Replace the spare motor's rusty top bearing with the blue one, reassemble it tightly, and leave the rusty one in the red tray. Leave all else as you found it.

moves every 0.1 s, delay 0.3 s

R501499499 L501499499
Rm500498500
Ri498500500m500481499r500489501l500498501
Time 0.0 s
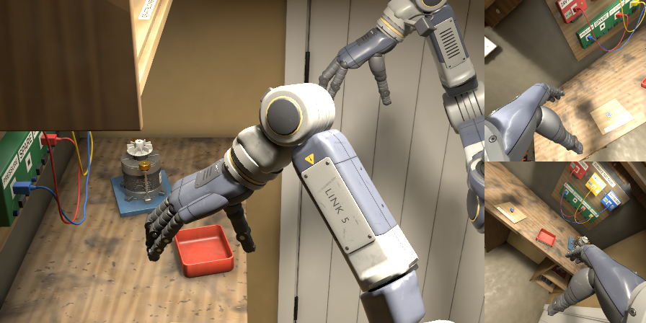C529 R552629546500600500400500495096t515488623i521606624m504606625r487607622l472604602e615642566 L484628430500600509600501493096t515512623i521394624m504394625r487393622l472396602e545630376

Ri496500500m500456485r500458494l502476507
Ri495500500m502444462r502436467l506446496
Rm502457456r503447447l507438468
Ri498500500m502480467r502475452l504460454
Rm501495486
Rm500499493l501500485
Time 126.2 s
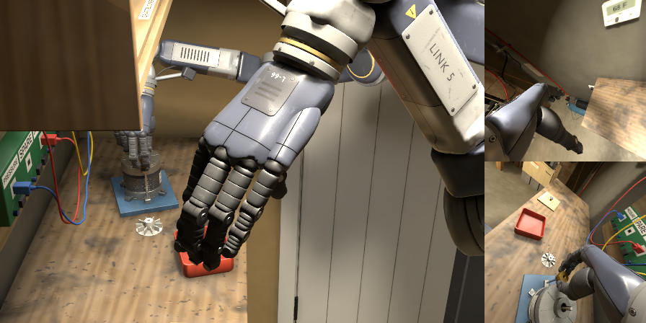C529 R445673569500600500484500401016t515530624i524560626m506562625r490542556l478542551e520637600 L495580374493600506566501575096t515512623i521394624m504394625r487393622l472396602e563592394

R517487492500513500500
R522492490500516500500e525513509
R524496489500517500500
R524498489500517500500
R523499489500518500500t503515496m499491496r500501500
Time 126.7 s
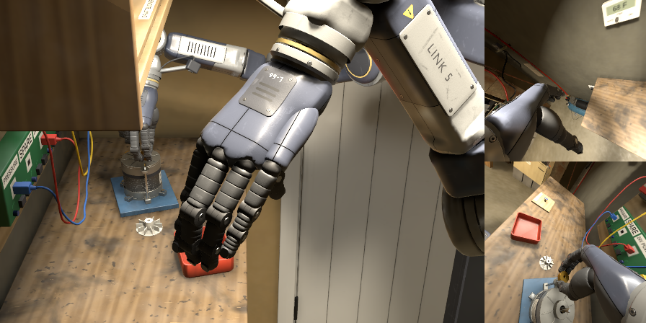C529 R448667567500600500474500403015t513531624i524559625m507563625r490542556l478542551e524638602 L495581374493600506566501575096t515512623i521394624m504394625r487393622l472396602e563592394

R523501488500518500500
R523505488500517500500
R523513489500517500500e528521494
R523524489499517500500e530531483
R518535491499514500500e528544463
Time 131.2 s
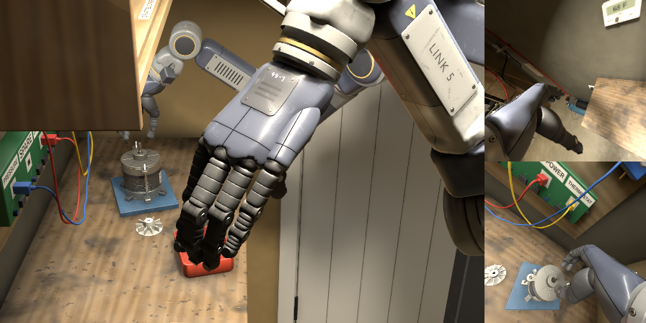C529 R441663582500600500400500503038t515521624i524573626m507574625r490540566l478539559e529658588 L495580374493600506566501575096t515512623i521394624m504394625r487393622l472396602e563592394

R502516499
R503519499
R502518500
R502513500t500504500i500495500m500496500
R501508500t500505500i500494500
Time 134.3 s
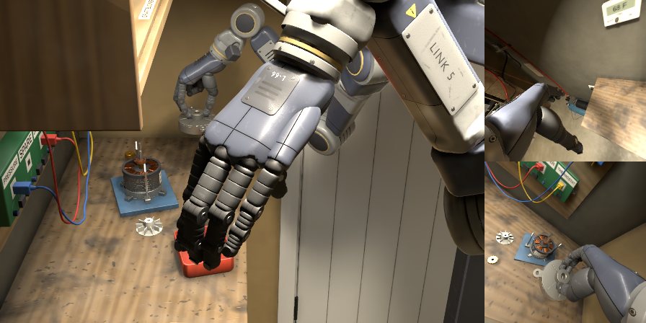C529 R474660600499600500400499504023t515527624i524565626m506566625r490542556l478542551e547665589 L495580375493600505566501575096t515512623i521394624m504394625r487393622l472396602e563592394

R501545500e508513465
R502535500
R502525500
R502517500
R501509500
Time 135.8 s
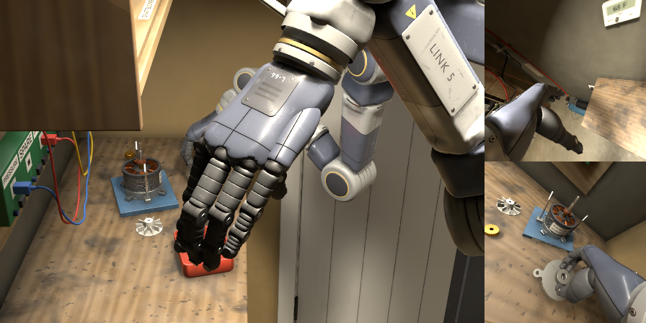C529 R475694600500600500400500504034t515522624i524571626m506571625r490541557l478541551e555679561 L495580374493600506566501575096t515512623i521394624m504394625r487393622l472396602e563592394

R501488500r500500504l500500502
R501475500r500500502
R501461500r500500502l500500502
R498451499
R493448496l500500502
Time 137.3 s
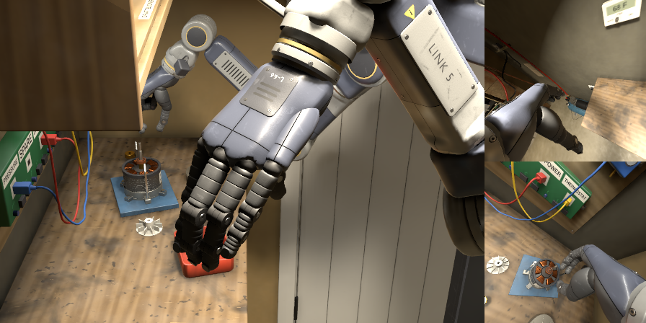C529 R444661583501600499400501504022t516530623i523568625m506566625r490540565l479540559e525662579 L495581374493600505566501575096t515512623i521394624m504394625r487393622l472396602e563592394

hold
hold
hold
R501504500
R502510500
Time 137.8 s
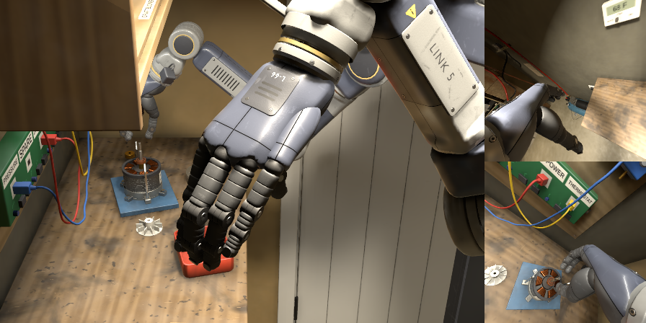C529 R441663581500600499400500504029t514525624i523569625m506569625r490540566l478539560e525663578 L495580374493600506566501575096t515512623i521394624m504394625r487393622l472396602e563592394

R502516501
R502519501
R501521500
R501520500
R502517500
R502512500
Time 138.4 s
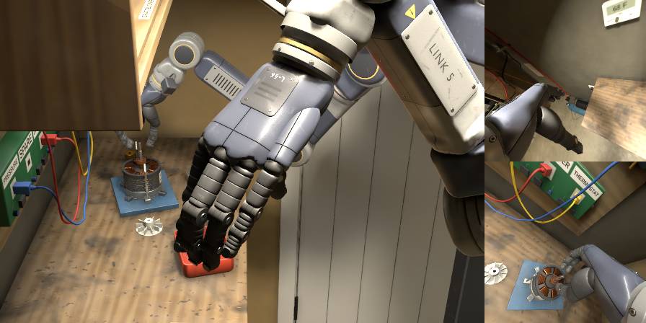C529 R441671582500600499400500504029t514525624i523569625m506569625r490540566l478539560e529667575 L495580374493600506566501575096t515512623i521394624m504394625r487393622l472396602e563592394

R501507500
R501503501t501504501i501497501m500495500
R501502500t501505501
R501501500t500505500i500496500m500494500
Rt500506500i500493500m500494500
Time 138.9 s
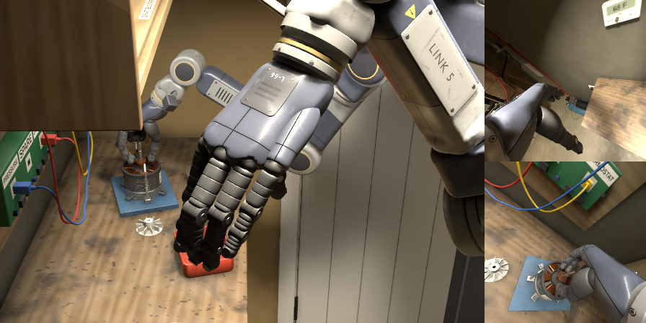C529 R441678582500600499400500504029t514525624i523569625m506569625r490540566l478539560e532669573 L495580374493600506566501575096t515512623i521394624m504394625r487393622l472396602e563592394

Rt500506500m500494500
Rt500501500i500494500m500499500
Rt500503499i500497499m500498499
Rt501512496i499495498m500494497r500500499l500500499
Rt502521493i498492497m499490496r500500497l501500497
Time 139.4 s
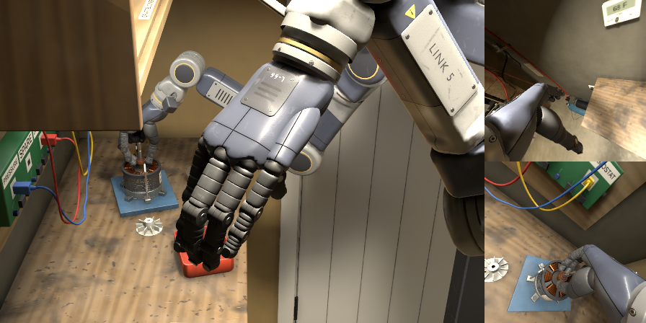C529 R441679582500600500400500504016t515530626i524562626m506562626r490540566l478539560e532669573 L495580374493600506566501575096t515512623i521394624m504394625r487393622l472396602e563592394

hold
R502498500t501518494r500500497
R502492500i498491497r500500497l501500498e497496506
R501482500l500500498
R501468500r500500497l500500498
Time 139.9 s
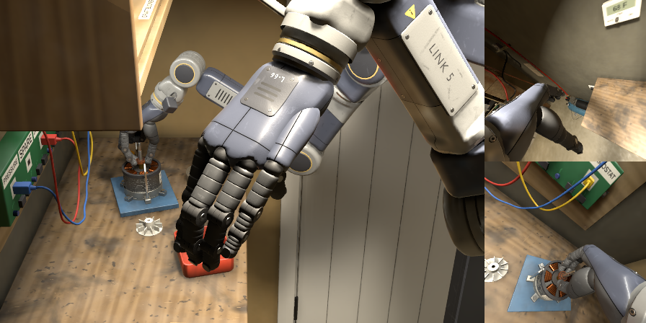C529 R441679582500600499400500504014t515532624i524561626m506560626r490540563l479539557e532669573 L495580374493600506566501575096t515512623i521394624m504394625r487393622l472396602e563592394

R502458497500500501500r500500497l500500498
R510462487501500506500
R519474475501500511500r500501497l500501498
R526488466501500515500t502518494i499490497l500501498
R529496461500500517500t502521493i499489496m500490495
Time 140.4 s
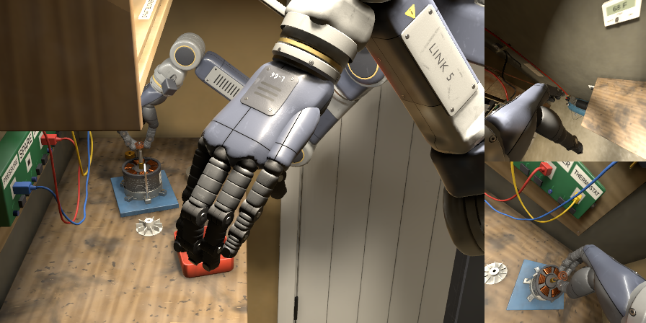C529 R442665581498600500400498504014t515532624i523561626m506561626r490540559l479540554e527665577 L495580374493600505566501575096t515512623i521394624m504394625r487393622l472396602e563592394

R530499458500500515500t502523492i498488496m500489495r499501499l500501499
R530500456501500512500m500488495l500501499
R530500456500500507500t502524491m500489495r500502499
R529499457i497487495
R528499457500500495500
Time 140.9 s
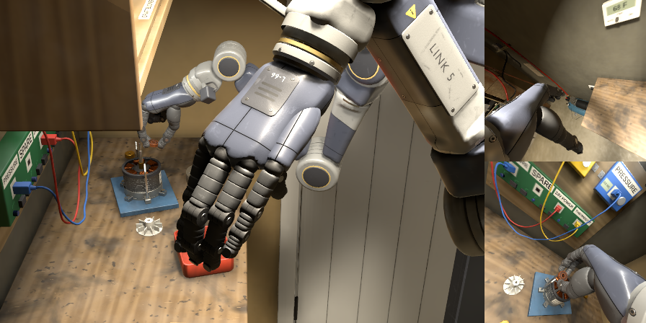C529 R455660561471596502404471504013t515532624i524561626m506560625r490541557l478541552e547678560 L495580374493600506566501575096t515512623i521394624m504394625r487393622l472396602e563592394

R527501457500500489500e481496507
R524504459499500485500e467492511
R522510462499500482500
R520522467499499483500
R516534474499500487500
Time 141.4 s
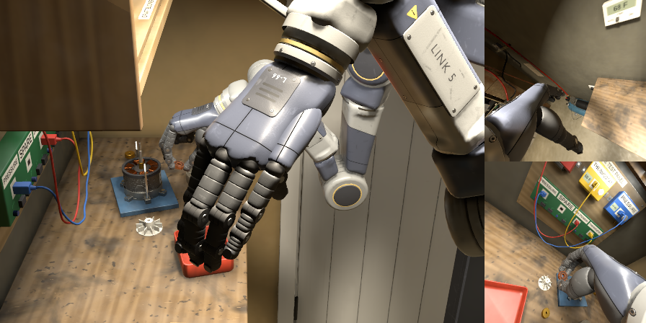C529 R468660538474597502404474504013t515532624i524561625m506560625r490543556l478542551e549679555 L495580374493600506566501575096t515512623i521394624m504394625r487393622l472396602e563592394

R511543484499500492500t502520493i498489496m500491496r499501500
R506544493t501517495i499491497m500492497
R503534498500500499500t501518494i499490497
R501522500t502521493i498489496m500491496
R500511501t502519494i498490497
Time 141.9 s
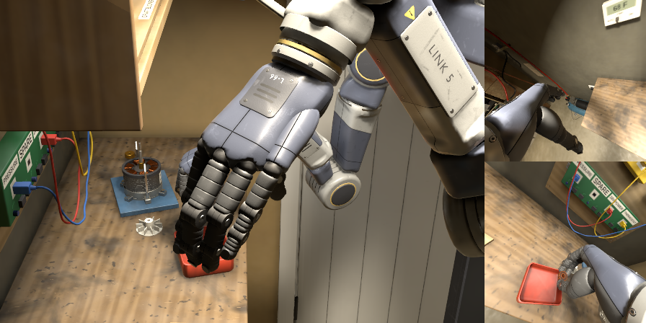C529 R478674522499600500400499505013t515532624i524561625m506560625r490543556l478542551e549679553 L495581374493600506566501575096t515512623i521394624m504394625r487393622l472396602e563592394

Rt502517495i498491497m500492497
hold
hold
hold
hold
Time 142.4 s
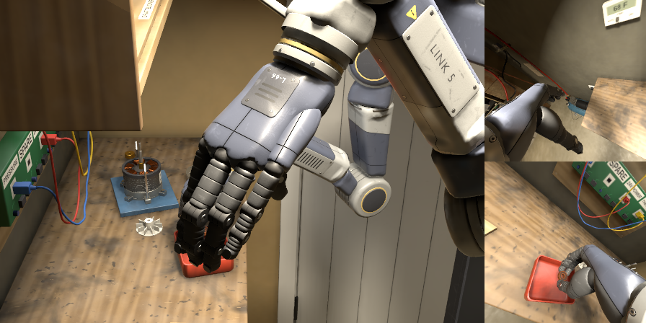C529 R478685522500600500400500505013t515532625i524561626m507560626r490543556l478542551e561681549 L495581374493600506566501575096t515512623i521394624m504394625r487393622l472396602e563592394

R503505501
R504511501
R503520500
R502526500
R502524501
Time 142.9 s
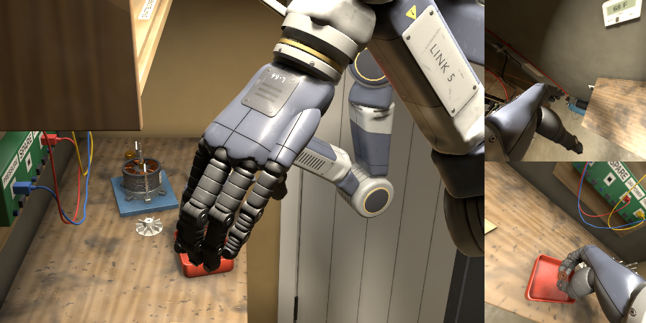C529 R479687522500600500400500505014t515532625i524561626m507561626r490543556l478542551e562681549 L495581374493600506566501575096t515512623i521394624m504394625r487393622l472396602e563592394

R501517501
R500509501
R500504501t502513496i498493498m499494497
Rt501504499i499498499m500498499
R501501500t500499500i500501500m500501500
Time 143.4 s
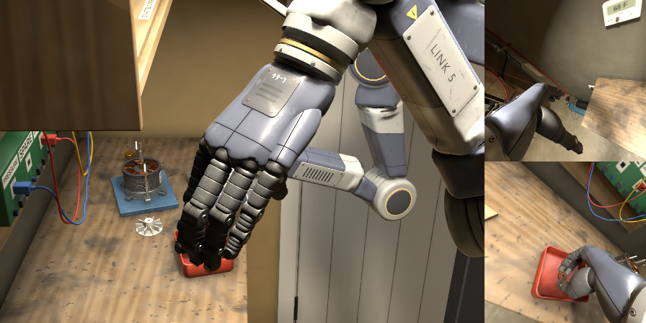C529 R480698522500600500400500505014t515532625i524561626m507561626r490543556l478542551e572680544 L495581374493600506566501575096t515512623i521394624m504394625r487393622l472396602e563592394

Rt500498500i500502500m501502500
Rt500497500i500503500m500503500
R501500501t500496500i500504500m500504500
Rt500495500i500505500m500507500r500498503l500499501
Ri500503500m500505500r500499503l501498505
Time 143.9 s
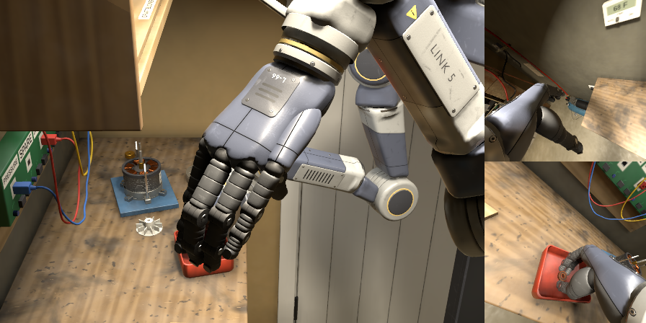C529 R479699521500600500400500505019t515530625i524563626m507563626r490543556l478542551e573680544 L495581374493600506566501575096t515512623i521394624m504394625r487393622l472396602e563592394

Rt500496500r500499505l500499504
Rt500498499m500501499r500499503l500499503
R500501501r501497504l500500502
Rt500501500m500499500r500498504
Rt500502500r500499504l501500502
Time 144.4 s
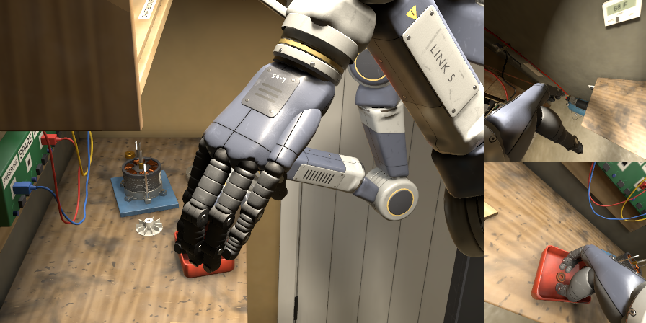C529 R479699522500600500400500505029t515524625i524567626m507569626r490542561l478540555e573680544 L495581374493600506566501575096t515512623i521394624m504394625r487393622l472396602e563592394

R501500501i499500500r500500502
Rr500500502l500500502
R501496501l500500502
R501489501i500501500r500501501
R500479498499499501500t500499500i500502500m500501500
R501469492498498503500
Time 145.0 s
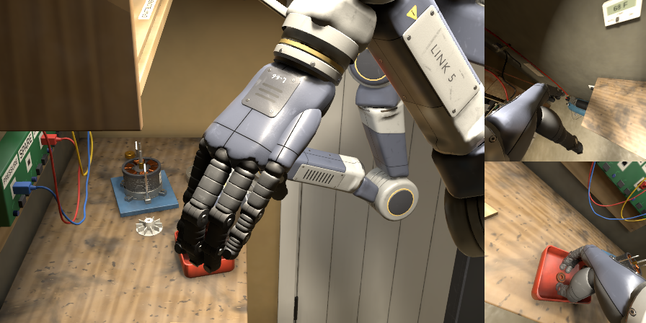C529 R479699522500600500400500505026t515526624i523567625m507568625r490540566l478540558e573680544 L495581374493600506566501575096t515512623i521394624m504394625r487393622l472396602e563592394

R501471481496497506500
R501486467494495510500
R501497457492493513500
R502500454492493514500
R502500452493493512500e509499499
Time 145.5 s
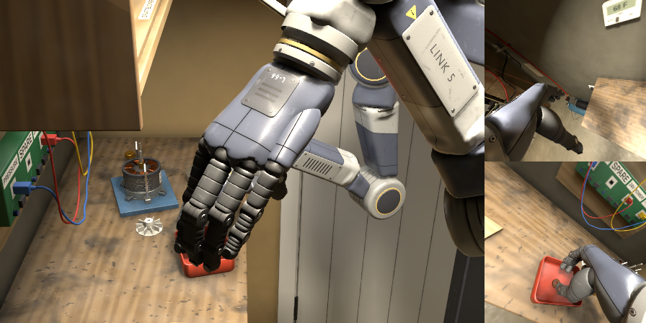C529 R479687515493600496400493501029t515525624i523569625m507568625r490540566l478540559e568680547 L495581374493600506566501575096t515512623i521394624m504394625r487393622l472396602e563592394

R500500451495493508500e487502505
R498500450498493504500
R498501450501492500500
R497501452505492495500e413491504
R497499453508493491500e415482483
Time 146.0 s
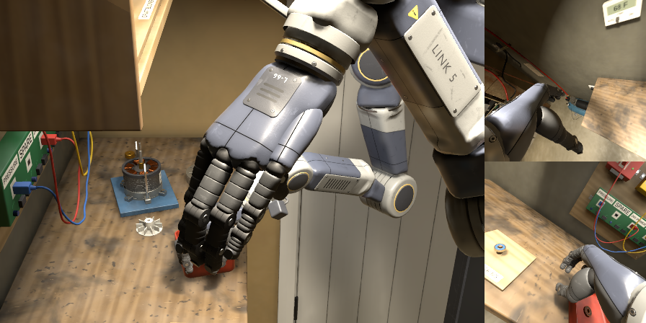C529 R478687488475595483404474490029t515525624i523569625m507569626r490540566l478540559e565680549 L496580374493600506566501575096t515512623i521394624m504394625r487393622l472396602e563592394

R498497452509494489500
R498497454509494489500
R498497461508494490500
R499497473505496493500
R500498485503498496500
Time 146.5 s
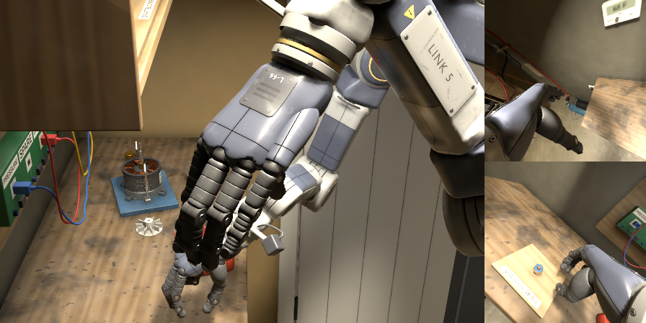C529 R476687462490599493404489475029t515525624i523569625m507569626r490540566l478540559e524670540 L495581374493600506566501575096t515512623i521394624m504394625r487393622l472396602e563592394

hold
hold
R500499502
hold
hold
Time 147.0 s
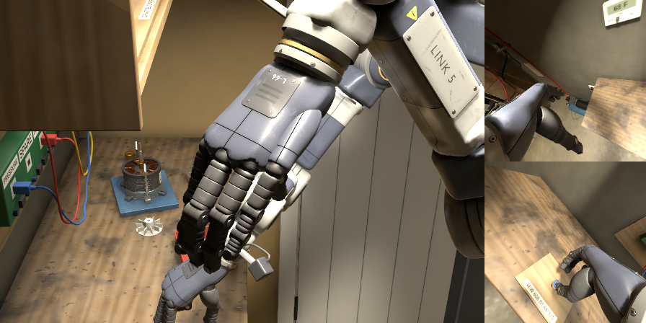C529 R476687452500600500405500470029t515525624i523569625m507569626r490540566l478540559e517665532 L495581374493600506566501575096t515512623i521394624m504394625r487393622l472396602e563592394

hold
hold
R500499501
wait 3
R504501505
R507504508
R506510507
R504516504
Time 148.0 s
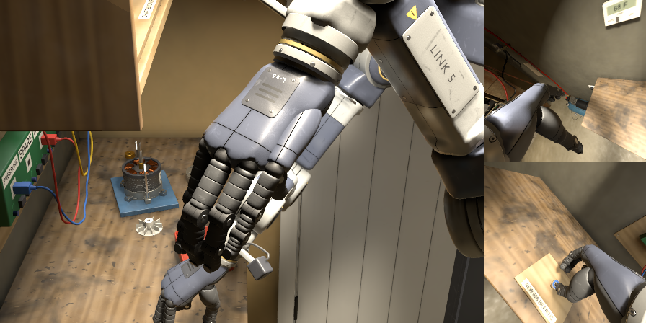C529 R476687452500600500405500470029t515525624i523569625m507569626r490540566l478540559e517665532 L495581374493600506566501575096t515512623i521394624m504394625r487393622l472396602e563592394

R502516502
R501513501
R500508501
R500504501t500504500i500496500m500495500
R501501501500499500500i500495500
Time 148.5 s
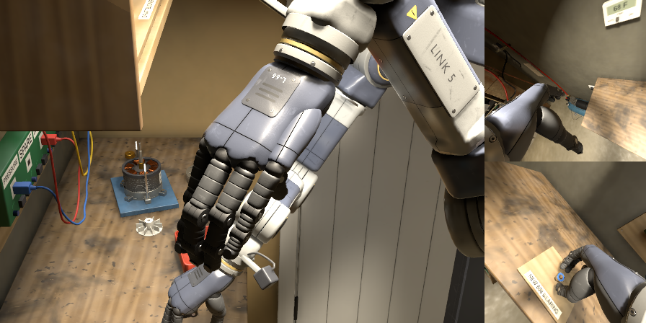C529 R478693454500600500405500470029t515525624i523569625m507569626r490540566l478540559e521668535 L495581374493600506566501575096t515512623i521394624m504394625r487393622l472396602e563592394

R501500501t500504500i500495500m500494500
Rt500504500i500495500m500494500
Rt500504500i500495500m500494500
Rt500501500i500494500m500497500
Ri500498500m500498499
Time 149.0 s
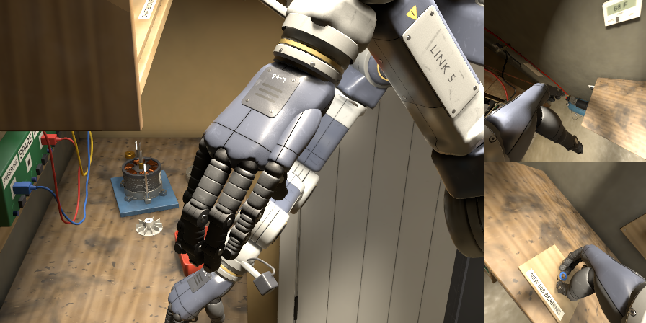C529 R478695454500600500405500469020t515529624i523564626m507563626r490540566l478540559e522669535 L495581374493600506566501575096t515512623i521394624m504394625r487393622l472396602e563592394

R501500501t501508498i500497499m499495498r500500499
Rt502516495i499495497m499493496r500500497l501500498
hold
Rt501515496i499493498m500493497r500500497l501501497
R500495501i499492498r500500497
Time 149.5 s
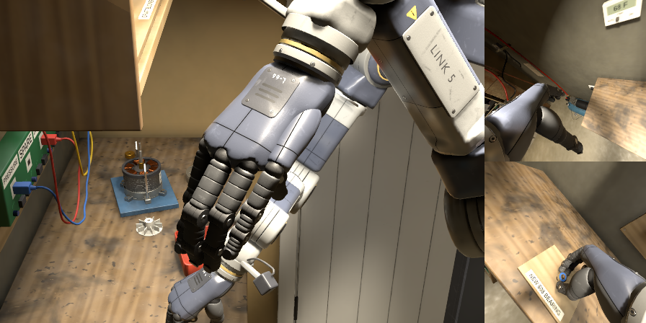C529 R478695454500600500405500469016t515529624i524560626m506560626r490541566l478540559e522669535 L495581374493600506566501575096t515512623i521394624m504394625r487393622l472396602e563592394

R500487501r500500497l500500498
R501474502t500515496i498491497m500492497r500500497l500500498e488492496
R500461504r500500497l500500498e484488494
R498452509499501502500t501516495l500501498e484487495
R497450516499501504500r500501497l500501498e486489500
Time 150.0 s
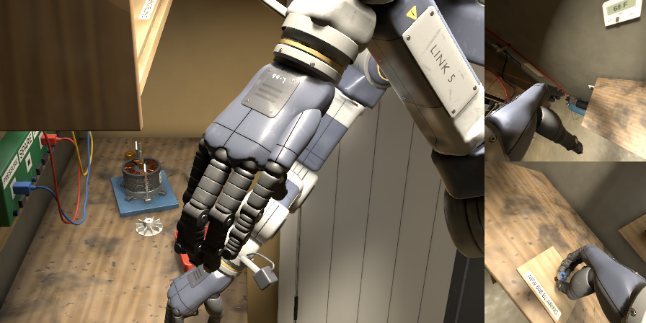C529 R478692454500600500405500469014t516531624i524561626m506559625r490540561l479540556e521668535 L495581374493600506566501575096t515512623i521394624m504394625r487393622l472396602e563592394

R494455527498500506500t501518494i499491497m499492496l500501498e490494508
R491463537498500507500t502520493i498490496m499491496l500501498e496500519
R489473544497501509500r499501499e505507527
R488483549497501511500e516514534
R487492552497501511500l500500499e527520537
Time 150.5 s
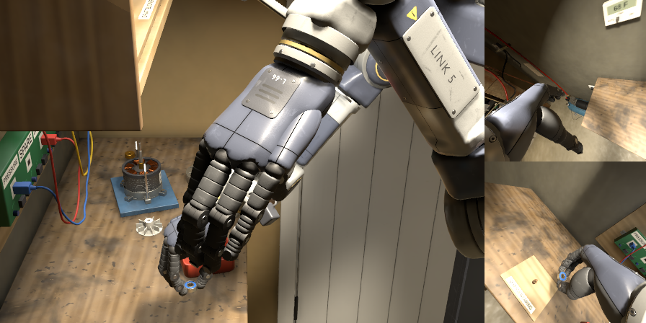C529 R476668463493600497405492470014t515531624i524560625m506559625r490541557l478541552e514663535 L495581374493600506566501575096t515512623i521394624m504394625r487393622l472396602e563592394

R487497552497501511500t501519494r500501499e539523535
R487500552497501511500e550523529
R487501552497501511500e556521519
R487500552497501509500
R486500552498501507500
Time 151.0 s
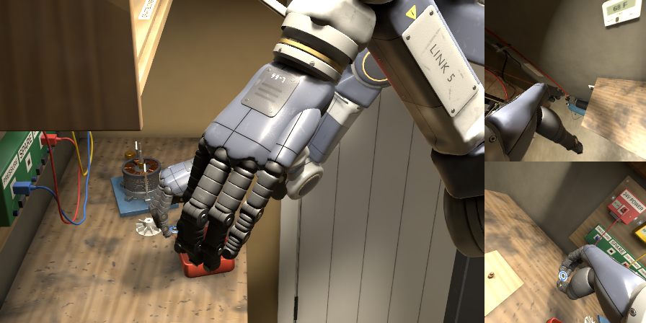C529 R468661489473596492408472472013t515532624i523561625m506559625r490542556l478542551e525671553 L495580374493600506566501575096t515512623i521394624m504394625r487393622l472396602e563592394

R485500553499501504500
R485500552
R484500552501501499500
R484500552502502496500e487494520
R484499552502502493500e478490529
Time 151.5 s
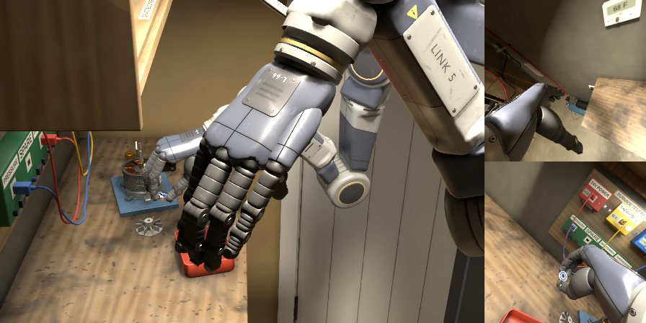C529 R460661518461591488412459475013t515531624i523561625m506559625r490543556l478542551e551679556 L495580374493600506566501575096t515512623i521394624m504394625r487393622l472396602e563592394

R484499552502501490500e473486533
R484499552503501489500e471482534
R484499551503501488500e472479533
R484499551503501488500e473476531
R483498551504501488500e475474529
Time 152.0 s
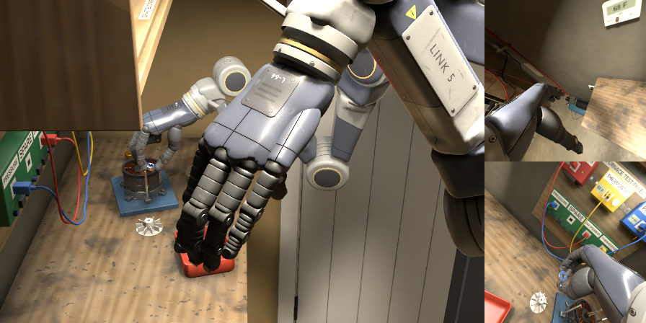C529 R451661546472596492407471476013t515531624i523561625m506559625r490543556l478542551e544675567 L495581374493600506566501575096t515512623i521394624m504394625r487393622l472396602e563592394

R484499550504501489500e477473526
R485501548503501489500e480474523
R488506537502501492500
R494511520502501496500
R499512506
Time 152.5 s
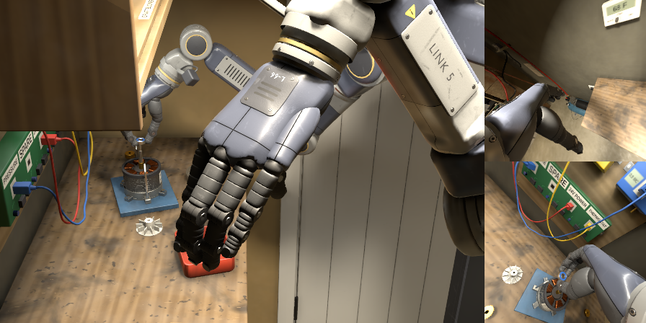C529 R443661574494600498403494476013t515531624i523561625m506559625r490543556l478542551e531662584 L495580374493600506566501575096t515512623i521394624m504394625r487393622l472396602e563592394

hold
hold
R502499500500500500500
hold
hold
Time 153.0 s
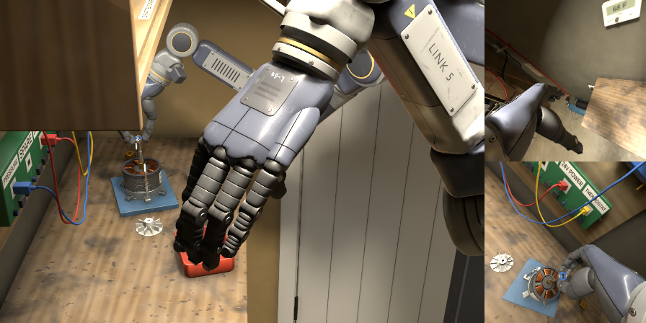C529 R441666582500600500403500477013t515531624i523561625m506559625r490543556l478542551e528658588 L495580374493600506566501575096t515512623i521394624m504394625r487393622l472396602e563592394

hold
R501499499
R502499498
Rt500519493r500501500
hold
hold
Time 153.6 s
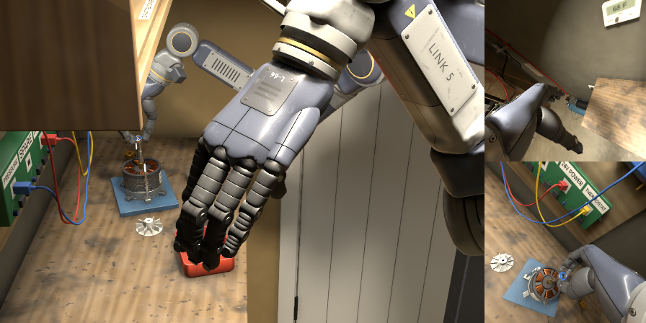C529 R441666582500600500403500477013t515531624i523561625m506559625r490543556l478542551e528659588 L495580374493600506566501575096t515512623i521394624m504394625r487393622l472396602e563592394

R502499500
R502500499
R502502499
R502504500
R501506500
